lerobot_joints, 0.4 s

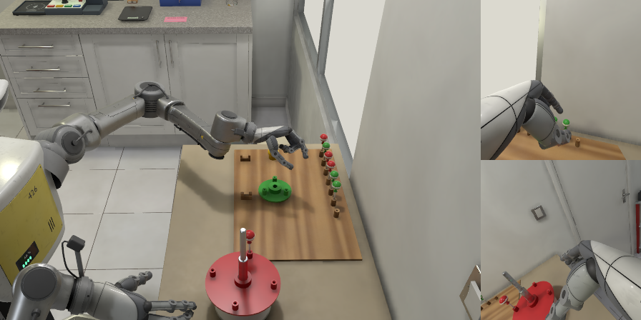R joints 56 65 -20 143 -127 87 -51, 509 -121 258, 43 73 -53, 85 -52 -2, 104, tips 9 -10 133, 25 112 135, 7 113 135, -11 113 131. L joints 27 80 -33 113 11 -42 122, 711 429 186, 68 -38 -63, -69 -62 -37, 22, tips 14 -24 134, 16 -78 136, 7 -47 80, -11 -44 71. Torso joints 651. Base. Camera 752 -586 986, -16 76 -62, 98 20 0
{"right_j1.pos": 55.7, "right_j2.pos": 64.9, "right_j3.pos": -20.0, "right_j4.pos": 143.1, "right_j5.pos": -127.1, "right_j6.pos": 87.1, "right_j7.pos": -50.5, "right_grip.pos": 100, "right_thumb_x.pos": 8.8, "right_thumb_y.pos": -10.0, "right_thumb_z.pos": 133.1, "right_index_x.pos": 24.9, "right_index_y.pos": 112.2, "right_index_z.pos": 134.9, "right_middle_x.pos": 6.5, "right_middle_y.pos": 112.7, "right_middle_z.pos": 135.3, "right_ring_x.pos": -11.4, "right_ring_y.pos": 113.1, "right_ring_z.pos": 131.3, "left_j1.pos": 27.0, "left_j2.pos": 80.0, "left_j3.pos": -32.8, "left_j4.pos": 113.4, "left_j5.pos": 11.3, "left_j6.pos": -41.6, "left_j7.pos": 121.5, "left_grip.pos": 21, "left_thumb_x.pos": 14.3, "left_thumb_y.pos": -24.3, "left_thumb_z.pos": 134.0, "left_index_x.pos": 16.3, "left_index_y.pos": -77.7, "left_index_z.pos": 135.6, "left_middle_x.pos": 6.6, "left_middle_y.pos": -47.1, "left_middle_z.pos": 79.7, "left_ring_x.pos": -10.7, "left_ring_y.pos": -43.6, "left_ring_z.pos": 70.9, "t1.pos": 651.3, "forward.pos": 0.0, "left.pos": 0.0, "turn_left.pos": 0.0}

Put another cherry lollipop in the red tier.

{"right_j1.pos": 55.7, "right_j2.pos": 64.9, "right_j3.pos": -20.0, "right_j4.pos": 143.1, "right_j5.pos": -127.2, "right_j6.pos": 87.1, "right_j7.pos": -50.5, "right_grip.pos": 100, "right_thumb_x.pos": 8.8, "right_thumb_y.pos": -9.9, "right_thumb_z.pos": 133.1, "right_index_x.pos": 24.9, "right_index_y.pos": 112.2, "right_index_z.pos": 134.9, "right_middle_x.pos": 6.5, "right_middle_y.pos": 112.7, "right_middle_z.pos": 135.4, "right_ring_x.pos": -11.4, "right_ring_y.pos": 113.0, "right_ring_z.pos": 131.4, "left_j1.pos": 30.0, "left_j2.pos": 75.6, "left_j3.pos": -33.1, "left_j4.pos": 101.8, "left_j5.pos": 13.2, "left_j6.pos": -47.6, "left_j7.pos": 123.3, "left_grip.pos": 22, "left_thumb_x.pos": 14.2, "left_thumb_y.pos": -24.0, "left_thumb_z.pos": 133.9, "left_index_x.pos": 16.2, "left_index_y.pos": -78.0, "left_index_z.pos": 135.5, "left_middle_x.pos": 6.5, "left_middle_y.pos": -47.2, "left_middle_z.pos": 79.8, "left_ring_x.pos": -10.7, "left_ring_y.pos": -43.6, "left_ring_z.pos": 71.0, "t1.pos": 651.9, "forward.pos": 0.0, "left.pos": 0.1, "turn_left.pos": 0.0}
